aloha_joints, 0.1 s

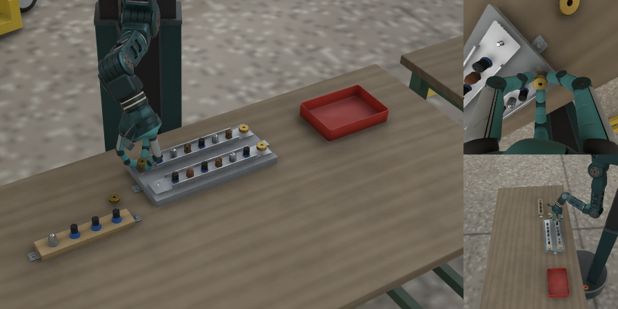R joints 12 -15 116 33 -79 124, 334 8 45, -1 0 -100, -71 -70 1, 26, tips 0 -22 152, 18 10 152, -19 11 152. Torso joints 813. Base. Camera 1784 60 1229, -77 9 -63, 8 100 4
[0.204, -0.255, 2.028, 0.576, -1.387, 2.167, 0.17, 0.000, -0.022, 0.152, 0.018, 0.010, 0.152, -0.019, 0.011, 0.152, 0.813, 0.000, 0.000, 0.000]

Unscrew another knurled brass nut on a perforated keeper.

[0.094, -0.318, 2.076, 0.319, -1.141, 2.641, 0.18, 0.000, -0.021, 0.152, 0.017, 0.010, 0.152, -0.017, 0.010, 0.152, 0.813, 0.000, 0.000, 0.000]
